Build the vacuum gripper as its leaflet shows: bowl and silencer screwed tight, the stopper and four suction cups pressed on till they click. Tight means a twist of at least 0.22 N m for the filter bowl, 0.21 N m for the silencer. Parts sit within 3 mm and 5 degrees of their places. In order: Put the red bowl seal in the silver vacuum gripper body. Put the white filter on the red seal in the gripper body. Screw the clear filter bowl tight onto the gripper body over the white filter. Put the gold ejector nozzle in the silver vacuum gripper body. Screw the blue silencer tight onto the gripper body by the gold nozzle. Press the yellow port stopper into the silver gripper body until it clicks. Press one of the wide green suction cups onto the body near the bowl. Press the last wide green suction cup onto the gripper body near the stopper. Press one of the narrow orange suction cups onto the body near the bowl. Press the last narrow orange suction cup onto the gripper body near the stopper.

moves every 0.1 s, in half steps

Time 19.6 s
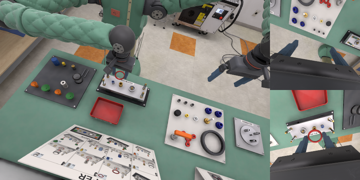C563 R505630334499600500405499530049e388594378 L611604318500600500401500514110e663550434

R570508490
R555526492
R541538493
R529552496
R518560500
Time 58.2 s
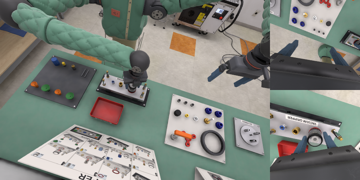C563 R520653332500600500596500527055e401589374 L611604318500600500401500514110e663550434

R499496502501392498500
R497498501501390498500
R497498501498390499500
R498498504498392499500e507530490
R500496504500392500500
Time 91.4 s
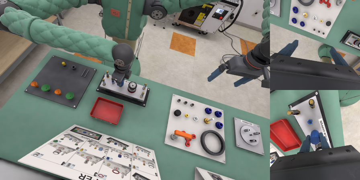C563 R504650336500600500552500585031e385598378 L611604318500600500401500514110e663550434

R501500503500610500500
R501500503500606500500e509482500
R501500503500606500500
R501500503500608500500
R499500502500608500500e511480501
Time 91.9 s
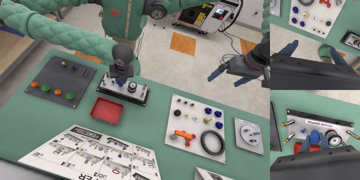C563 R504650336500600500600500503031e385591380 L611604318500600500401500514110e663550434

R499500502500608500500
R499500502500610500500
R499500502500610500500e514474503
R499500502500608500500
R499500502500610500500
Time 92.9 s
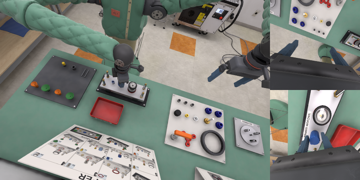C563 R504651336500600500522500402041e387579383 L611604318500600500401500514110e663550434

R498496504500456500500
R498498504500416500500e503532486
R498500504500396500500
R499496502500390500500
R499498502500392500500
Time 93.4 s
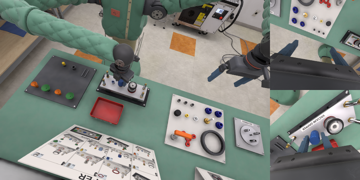C563 R504651336500600500586500449041e386585381 L611604318500600500401500514110e663550434

R498496504500392500500e502536487
R498498504500392500500
R497496501500390500500
R499498502501392498500e503534488
R498498504501392498500
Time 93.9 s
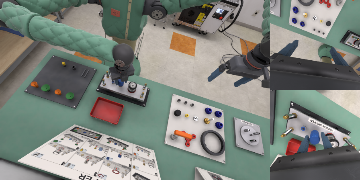C563 R504651336500600501589500545041e385593379 L611604318500600500401500514110e663550434

R498498504500392500500
R499498502500392500500
R499496502500392500500
R499498502500390500500e506524492
R496498503500388500500
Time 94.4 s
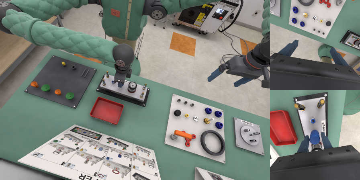C563 R504651336499600500509500600041e385599378 L611604318500600500401500514110e663550434

R498496504500392500500
R499498502501392498500
R499498502501392498500
R497496501500392500500e508520493
R498498504500392500500
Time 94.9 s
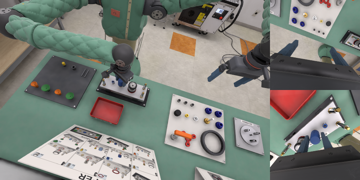C563 R504651336499600500420499561041e385605377 L611604318500600500401500514110e663550434

R498498504500392500500
R499498502500394500500
R499496502500394500500
R499498502500390500500e507516495
R499498502500390500500
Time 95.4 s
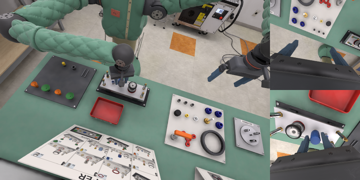C563 R504651336500600500406500466041e385610376 L611604318500600500401500514110e663550434

R498496504500398500478
R498496504500436500500
hold
R499498502500496500500
hold
hold
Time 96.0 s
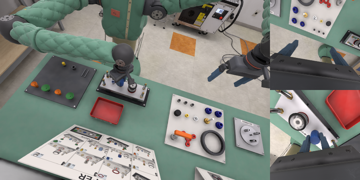C563 R504651336500600500426500433031e385612376 L611604318500600500401500514110e663550434

hold
R499498502500546500500
R499498502500590500500
R499498502500608500500
R499498502500608500500e504484500
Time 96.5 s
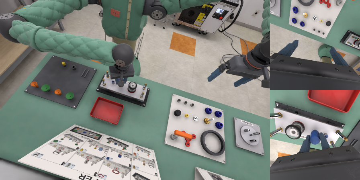C563 R504651336499600500401500488031e385610376 L611604318500600500401500514110e663550434

R499498502500610500500
R499498502500610500500
R499498502500610500500
R499498502499610502500
R499498502499608502500
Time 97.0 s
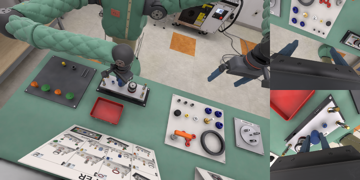C563 R504651336500600500437499578031e385605377 L611604318500600500401500514110e663550434

R501498503499610502500
R501498503500608500500e507484499
R501496503500608500500
R499496502500610500500
R499496502500608500500
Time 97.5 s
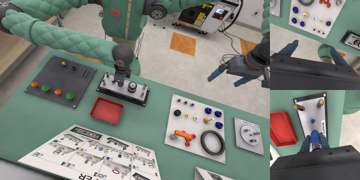C563 R504651336500600501532499595031e385600378 L611604318500600500401500514110e663550434

R501496503500610500500e509482500
R501496503500610500500
R501496503500610500500
R499496502500606500500e508478502
R499496502499610502500
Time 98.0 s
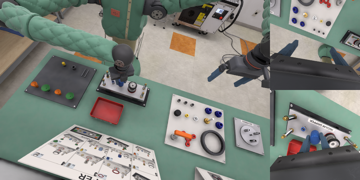C563 R504651336500600501597500524031e385593379 L611604318500600500401500514110e663550434

R499496502499608502500
R501496503499608502500
R501496503499608502500
R499496502499608502500e514472503
R499496502499608502500
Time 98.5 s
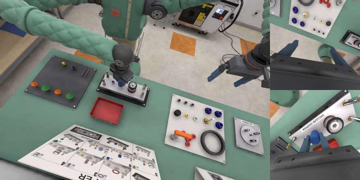C563 R504651336500600500572500430031e386585381 L611604318500600500401500514110e663550434

R499496502499608502500
R499496502499602502514
R499496502500566500510
hold
hold
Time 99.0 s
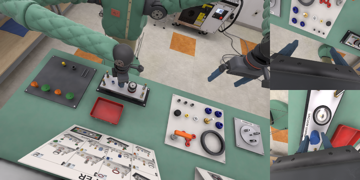C563 R504651336500600500521500402041e387580383 L611604318500600500401500514110e663550434

R498496504499492502500
R498496504500456500500
R498496504500414500500e502530487
R499498502500394500500
R499498502500390500500
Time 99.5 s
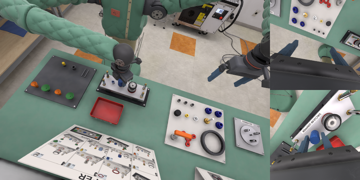C563 R504651336500600500574500433041e387583382 L611604318500600500401500514110e663549434

R499498502500392500500
R498496504500392500500
R498498504500390500500e503534488
R496498503501392498500
R499496502501392498500
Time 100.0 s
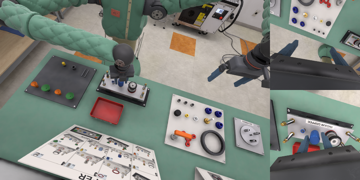C563 R504651336500600501596500527041e385592380 L611604318500600500401500514110e663550434

R497498501500390500500
R499498502500392500500e505530489
R498498504500392500500
R498496504500392500500
R498498504500390500500
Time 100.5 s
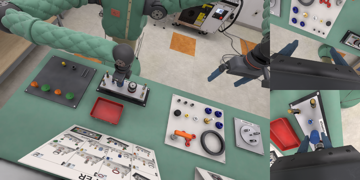C563 R504651336499600500529500596041e385599378 L611604318500600500401500514110e663550434

R497498501501390498500e506526492
R499498502501392498500
R499498502500390500500
R498496504500390500500
R499496502500390500500
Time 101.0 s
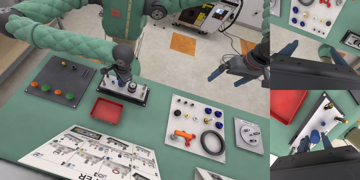C563 R504651336499600500435499576041e385605377 L611604318500600500401500514110e663550434

R499498502500392500500e508520493
R499498502500392500500
R498496504500390500500
R498498504500392500500
R499498502500392500500
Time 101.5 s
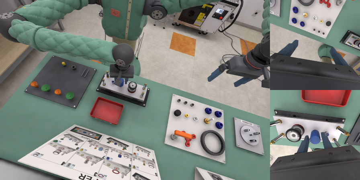C563 R504651336499600500400499495041e385609376 L611604318500600500401500514110e663550434

R499496502500392500500e507516495
R498496504500400500478
R498498504500436500500
hold
hold
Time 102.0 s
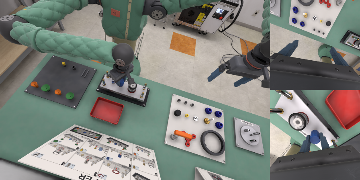C563 R504651336500600500426499433031e385612376 L611604318500600500401500514110e663550434

hold
hold
R499498502500544500500
R499498502500590500500
R499498502500610500500
R499498502500608500500e508490497
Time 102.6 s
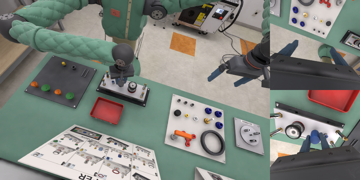C563 R504651336499600500401499488031e385610376 L611604318500600500401500514110e663550434

R499498502500610500500
R499498502500610500500
R499498502500608500500e507486499
R499498502500608500500
R499498502500608500500
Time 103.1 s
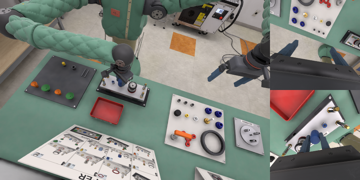C563 R504651336500600501437499577031e385605377 L611604318500600500401500514110e663549434

R499498502500608500500
R499498502500610500500e509480500
R499498502499610502500
R499498502499610502500
R499498502499610502500
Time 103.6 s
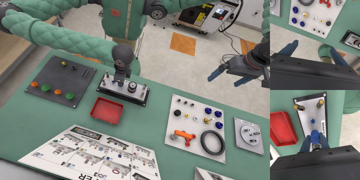C563 R504651336500600501532499595031e385600378 L611604318500600500401500514110e663550434

R499496502499610502500
R499496502499608502500
R499496502499608502500e511476501
R499496502499610502500
R499496502499610502500
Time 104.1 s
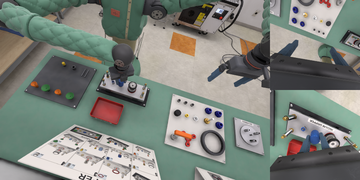C563 R504651336500600500597499523031e385594379 L611604318500600500401500514110e663550434

R499496502499608502500
R499496502499610502500e513474502
R499496502499608502500
R501496503499610502500
R501496503500608500500e517470502
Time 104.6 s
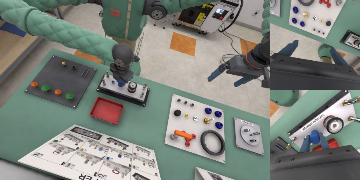C563 R504651336501600500572500430031e386586381 L611604318500600500401500514110e663550434

R501496503500608500500
R499496502502602501514
R499496502502564501510
R501496503500526500500
hold
